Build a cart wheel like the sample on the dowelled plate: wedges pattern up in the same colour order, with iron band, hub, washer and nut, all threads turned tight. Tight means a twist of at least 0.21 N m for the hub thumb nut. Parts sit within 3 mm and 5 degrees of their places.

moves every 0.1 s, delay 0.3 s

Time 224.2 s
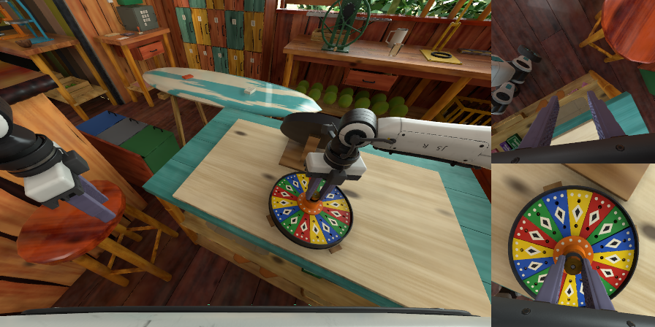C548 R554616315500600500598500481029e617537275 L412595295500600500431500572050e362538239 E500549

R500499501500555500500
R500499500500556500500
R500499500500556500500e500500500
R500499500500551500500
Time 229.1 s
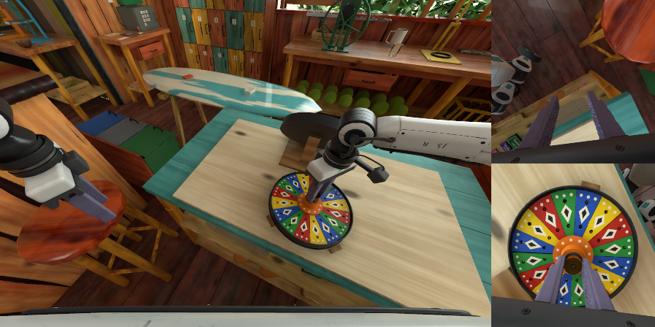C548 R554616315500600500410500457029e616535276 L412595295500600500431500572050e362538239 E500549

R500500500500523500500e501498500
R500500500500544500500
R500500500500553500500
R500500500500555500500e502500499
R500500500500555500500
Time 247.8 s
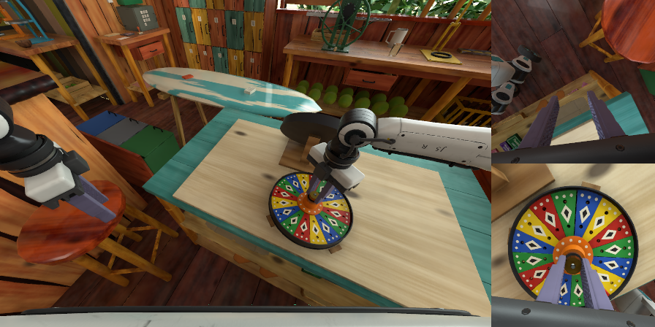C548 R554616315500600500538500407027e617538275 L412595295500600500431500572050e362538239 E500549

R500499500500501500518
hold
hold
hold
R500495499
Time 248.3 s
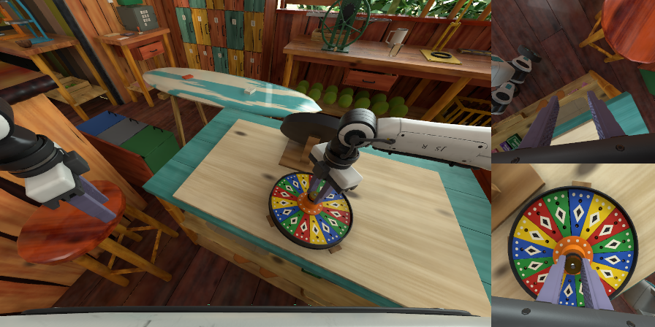C548 R554616315500600500531500405027e617538275 L412595295500600500431500572050e362538239 E500549

R500485499
R501475500
R501467500
R506465495
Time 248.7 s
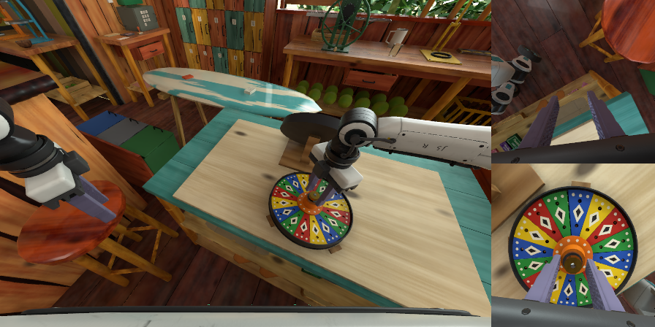C548 R554615315500600500531500405045e617537275 L412595295500600500431500572050e362538239 E500549

R515467489
R525474484
R531482480
R529489481
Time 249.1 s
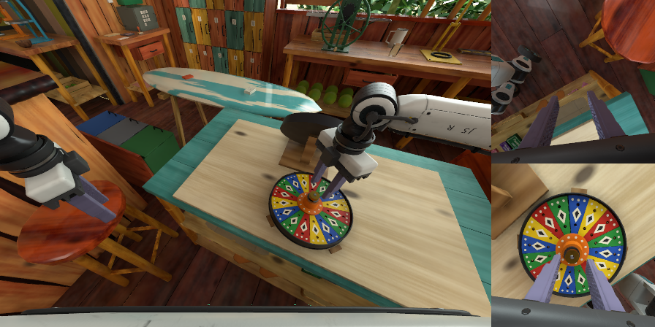C548 R555602314500600500531500405045e618532273 L412595295500600500431500572050e362538239 E500549

R522494485
R513497491
R505498497
hold
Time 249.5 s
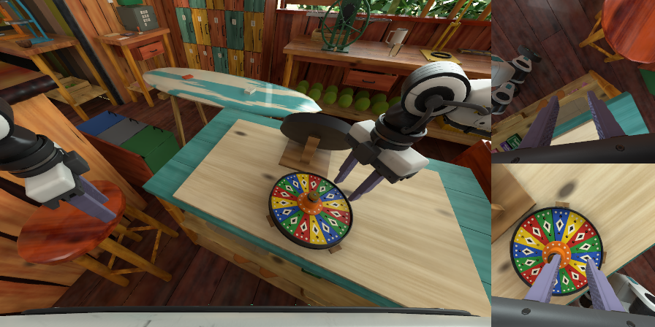C548 R567593306500600501531501405045e627530261 L412595295500600500431500572050e362538239 E500549

hold
hold
hold
R500501500
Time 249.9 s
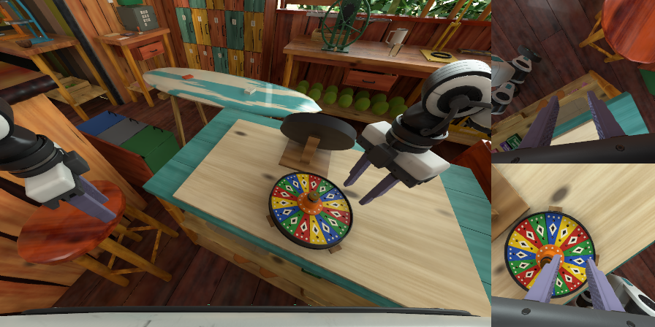C548 R570592304500600500531500405045e629531257 L412595295500600500431500572050e362538239 E500549

hold
R500501500
hold
hold
hold
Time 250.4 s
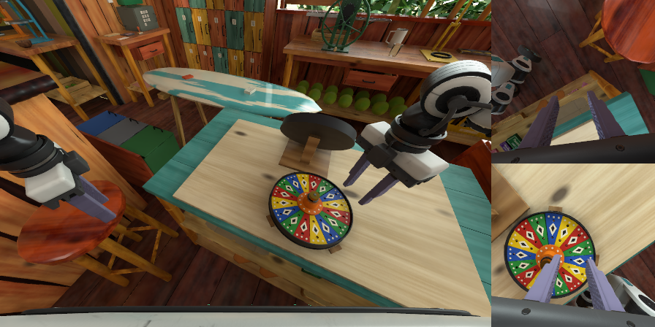C548 R570592304500600500531500405045e629531257 L412595295500600500431500572050e362538239 E500549

hold
hold
hold
hold
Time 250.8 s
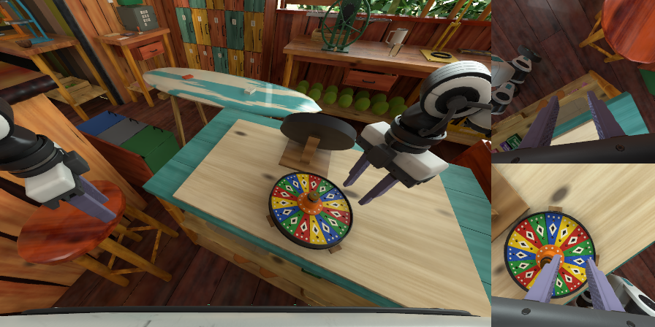C548 R570592304500600500531500405045e629531257 L412595295500600500431500572050e362538239 E500549

hold
hold
hold
hold
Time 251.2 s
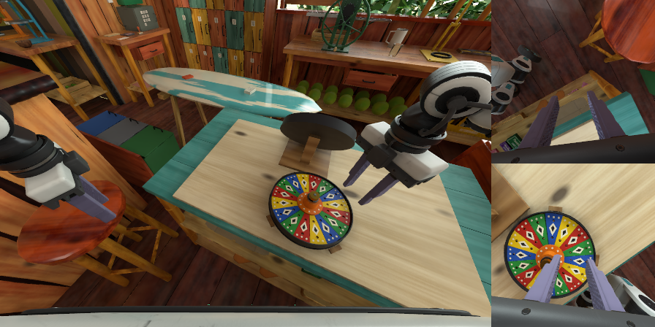C548 R570592304500600500531500405045e629531257 L412595295500600500431500572050e362538239 E500549

done
